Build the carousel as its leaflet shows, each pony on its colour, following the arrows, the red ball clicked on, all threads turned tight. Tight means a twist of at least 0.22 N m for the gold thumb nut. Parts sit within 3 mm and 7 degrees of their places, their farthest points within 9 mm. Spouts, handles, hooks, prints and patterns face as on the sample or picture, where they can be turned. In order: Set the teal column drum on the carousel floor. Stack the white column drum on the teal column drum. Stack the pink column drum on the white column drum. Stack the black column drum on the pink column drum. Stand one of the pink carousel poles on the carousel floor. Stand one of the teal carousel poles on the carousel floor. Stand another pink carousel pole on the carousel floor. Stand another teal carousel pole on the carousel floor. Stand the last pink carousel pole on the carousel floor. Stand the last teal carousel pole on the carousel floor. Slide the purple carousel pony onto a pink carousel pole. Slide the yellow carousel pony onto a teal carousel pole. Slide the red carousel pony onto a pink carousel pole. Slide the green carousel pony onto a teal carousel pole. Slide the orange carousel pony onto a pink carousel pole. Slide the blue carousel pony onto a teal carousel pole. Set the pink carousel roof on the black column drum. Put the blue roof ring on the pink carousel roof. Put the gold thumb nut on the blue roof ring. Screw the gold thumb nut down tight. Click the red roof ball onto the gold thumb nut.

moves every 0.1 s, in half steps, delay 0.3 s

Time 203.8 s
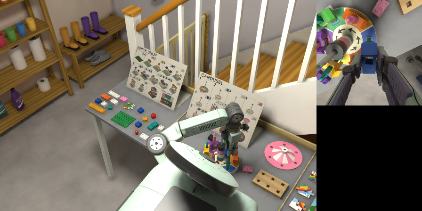C542 R564813516500600500535500406023e479774494

R500538500
R500548500
R500550500
R500548500
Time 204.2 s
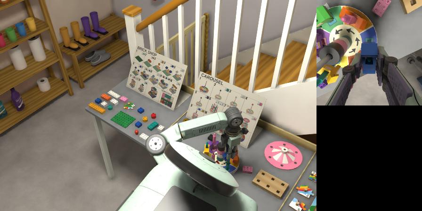C542 R564820516500600500535500406023e478776494

R500536500
R500520500
R500508500
hold
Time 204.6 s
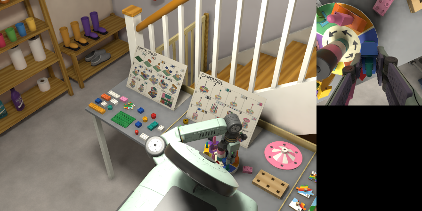C542 R564830516500600500535500406023e477781495

hold
R498502500500500500512
hold
hold
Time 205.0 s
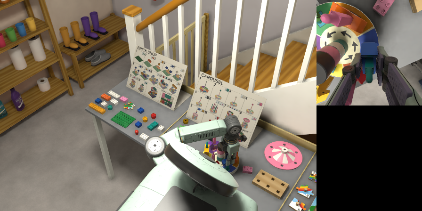C542 R564831516500600500535500406023e476781495

hold
hold
hold
hold
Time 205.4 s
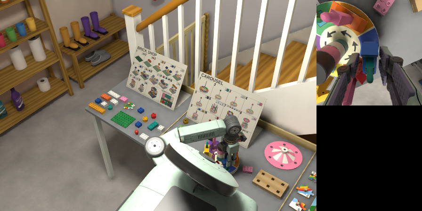C542 R563831516500600500535500406036e476782495

hold
R500484500
R502466500
R502438500500498500500
R507420503500496500516
R520418506500492500500
R537426511498488500500
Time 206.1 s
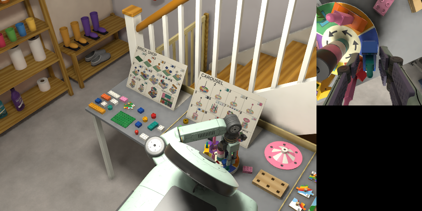C542 R564826516500600500535500406036e477778494

R558448517498484500500
R576470523500482502500
R593496528502480502500
R604512532502480500500
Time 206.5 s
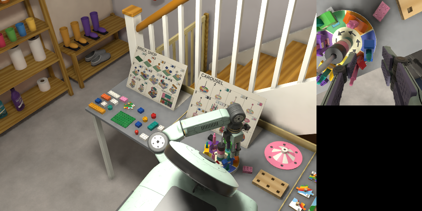C542 R569810517500600499541499409052e486769496

R611528535502478498500
R609536533502478498500
R607542533502478500500
R604542532502478500500
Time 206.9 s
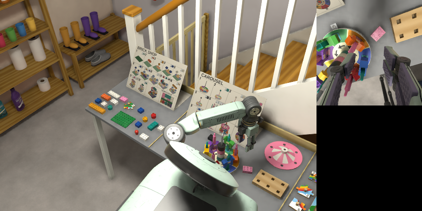C542 R589809523499600499554500416052e506766503

R607544533502476500500
R605544534502476498500
R604546532502478498500
R604550532502478498500
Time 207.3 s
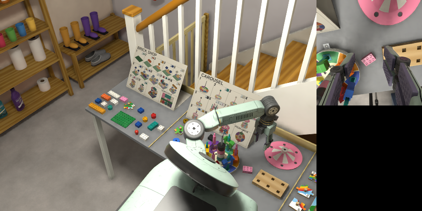C542 R611818530499600499567500426052e528769507

R596554530502480500500
R583556528502482500500
R555550519
R529538511504496497500
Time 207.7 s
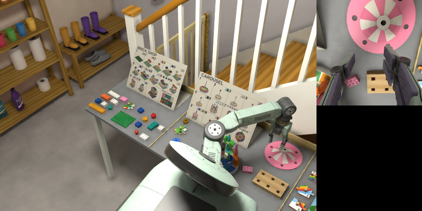C542 R632827537500600499578500437052e551776507

R511522506
hold
R500502500500500500500
hold
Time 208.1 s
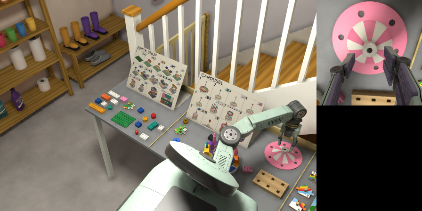C542 R642836540500600500582500443052e559781506

R500502500
R500508500
R500518500
R500532502
R500540502500500500490
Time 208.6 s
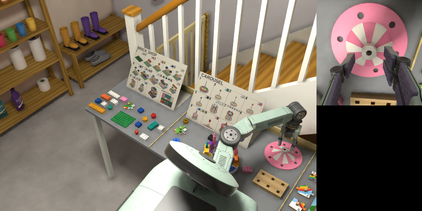C542 R643836540500600500582500443052e559782506

R498532500
R498522500
R500510500
R500504500
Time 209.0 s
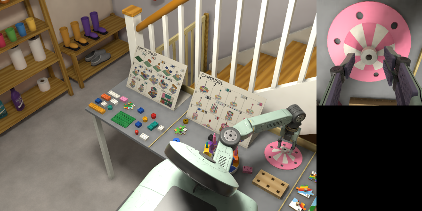C542 R643843540500600500582500443050e559785507

hold
R500500500500500500480
hold
hold
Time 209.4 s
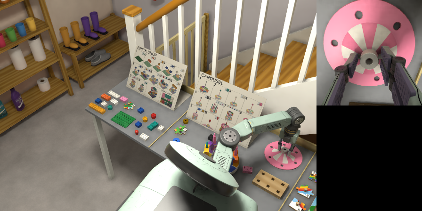C542 R643845540500600500582500443042e558785507

hold
hold
hold
hold
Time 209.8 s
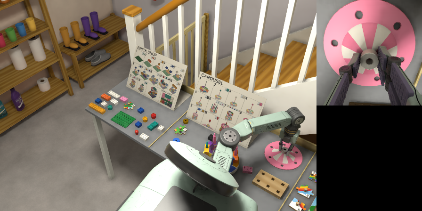C542 R643845540500600500582500443031e558786507

hold
hold
hold
R498486500
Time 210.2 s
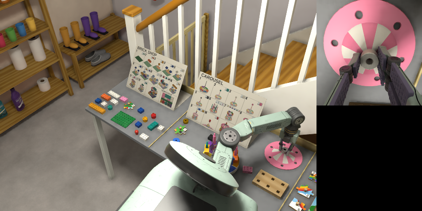C542 R643845540500600500582500443030e558786507

R496470501
R485446499500504500500
R471428498500508500500
R456410497500512500500
R450406494498514500500
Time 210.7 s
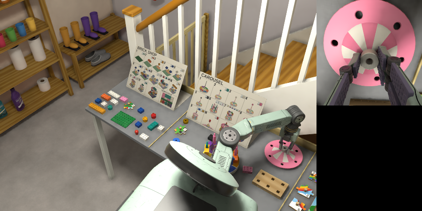C542 R641840540500600500581500442030e558783507

R444406493498514500500
R442410493498514500500
R438408494500516502500
R440408494500516502500
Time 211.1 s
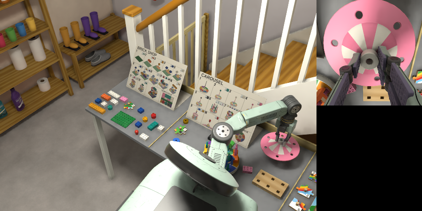C542 R632821539500600500576500435030e548773506

R439410492500516500500
R438412494498514500500
R436412495498514502500
R436414495500514502500
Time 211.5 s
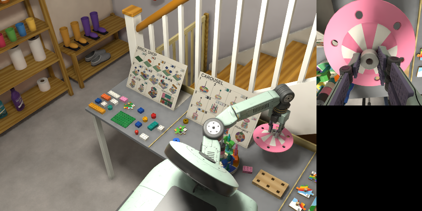C542 R619802538500600501568500427030e538764504

R442426493500512500500
R450446494500508500500
R465474497
R481496498498502502500
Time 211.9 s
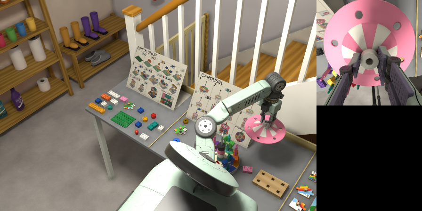C542 R604783536500600501560500420030e530756500

R492504500
hold
hold
hold
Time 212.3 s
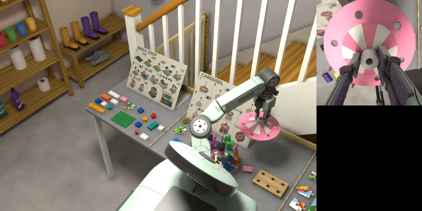C542 R601782536499600500559500419030e526755499

B502503500
B509510500
B519520500
B525527500
B525527500
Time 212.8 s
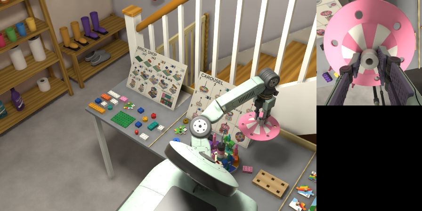C542 R600781536499600500559501419030e525755501

B519521500
R502498498 B509510500
hold
R501498496502500500500
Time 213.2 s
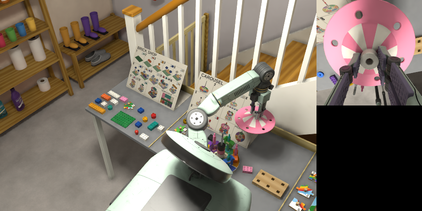C542 R597782551500600500559500419030e522755515

hold
hold
hold
hold
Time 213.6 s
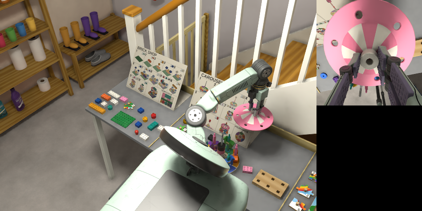C542 R597782552500600500559501419030e522755516

R486500493
R471500486
R448498476e442502495
R432498467e429516500
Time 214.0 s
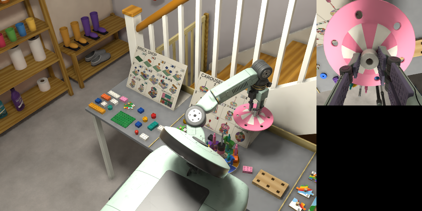C542 R597782552500600500559500419030e521755516

R423500464e422520497
R421502463
R423502463
R421502463
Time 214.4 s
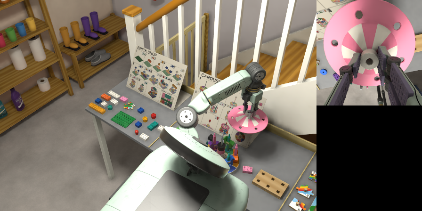C542 R585782546500600501559501419030e506757515

R421504465
R423506464
R437510470498500500500
R455516479
